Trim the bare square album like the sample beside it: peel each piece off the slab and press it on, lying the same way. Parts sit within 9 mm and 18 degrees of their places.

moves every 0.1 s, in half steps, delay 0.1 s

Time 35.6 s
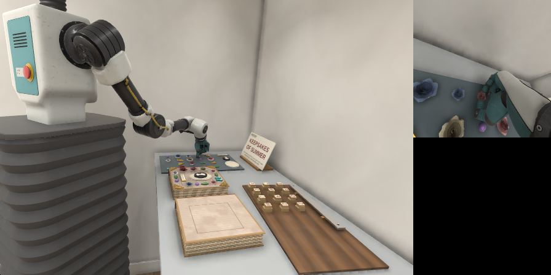C514 R494602546500600500516500599009t518529606i518563608m506544574r490540565l479539559e446541458

Rm500500497r500500497
Rm500500497r500500497l500500498
Ri501493497m500500497l500500498
Rm500500497r500500497l500501498
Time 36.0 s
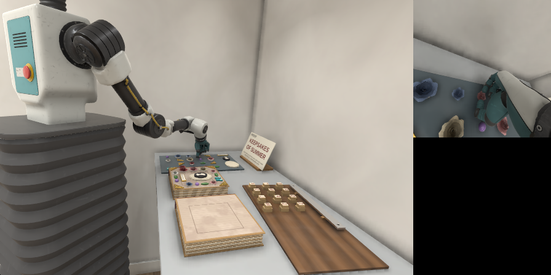C514 R494602546500600500516500599009t518530606i518563608m506544570r490540561l479540556e446541458

Rm500500497r500500497l501501498
R496496500
R496492500m500500497r500501498l500501498
R498488500
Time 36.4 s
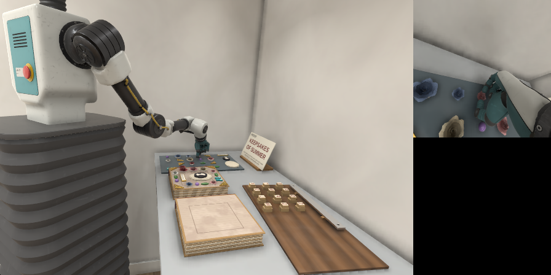C514 R494602546500600500516500599009t517530606i518563608m506544567r490540559l479541553e446541458

R498484500m500500497r500501498l500500498
R498474498
R496458498
R502448494500498500500m500501499r499502499l500501499
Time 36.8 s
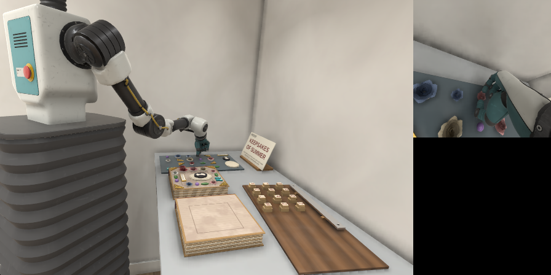C514 R494599546500600500516500599009t517530607i518563608m506544564r491541557l479541551e446542458

R507446484500492500500
R522452461500484500500
R537460432500474500500
R548468408500466500500
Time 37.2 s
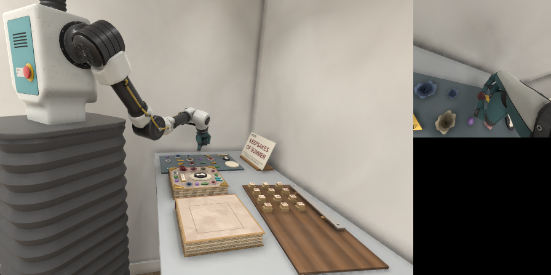C514 R497589541500600500508500600009t517530607i518563608m506545563r490543556l478542551e449544453

R552476396500462500500
R550486390500462500500
R546492386498460500500
R541496382498460502500
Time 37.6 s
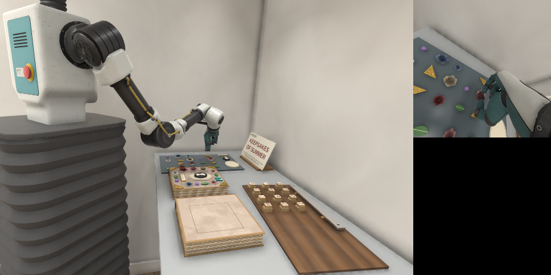C514 R507585523501600501486499599009t517530606i518562608m506545563r490543556l478542551e459547441

R541496378500460502500
R539498372500460502500
R535498371500460500500
R531498369500460500500
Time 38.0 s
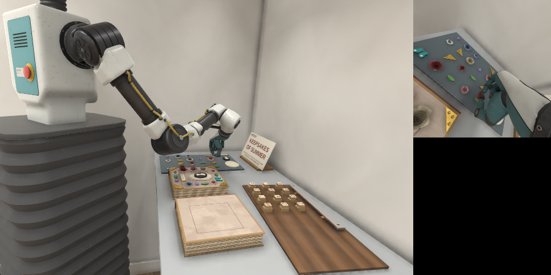C514 R516585495500600500456500590009t517530606i518562608m506545563r490543556l478542551e476545415

R527498367500460500500
R525496367498460502500
R523496365498462502500
R519498367500462502500
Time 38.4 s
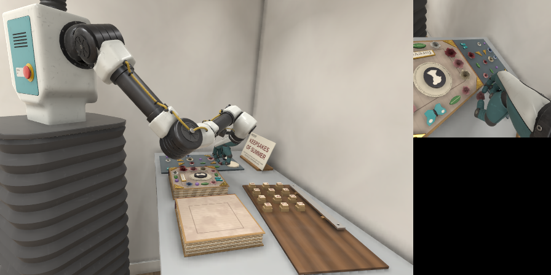C514 R522585468500600500433500574009t517530606i518562608m506545563r490543556l478542551e486535393

R517498365500460500500
R515496367500460500500
R513496369498462500500
R509498374498462500500
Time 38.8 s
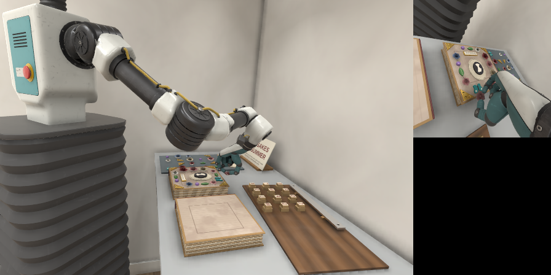C514 R525585445500600501417500556009t517530606i518562608m506545563r490543556l478542551e491524380

R507498378498462500500
R505496384500462502500
R506496392500464502500
R503498412500470500500
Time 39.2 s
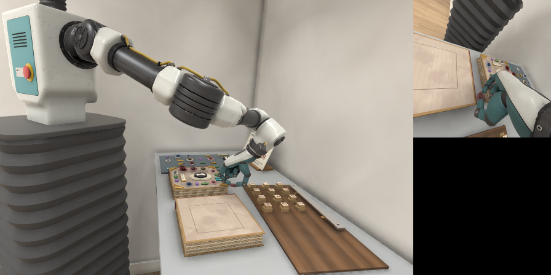C514 R527585419500600501405500532009t517530606i518562608m506545563r490543556l478542551e494508369

R502502440498480500500
R499504468498488500500
R498506488
R496506498
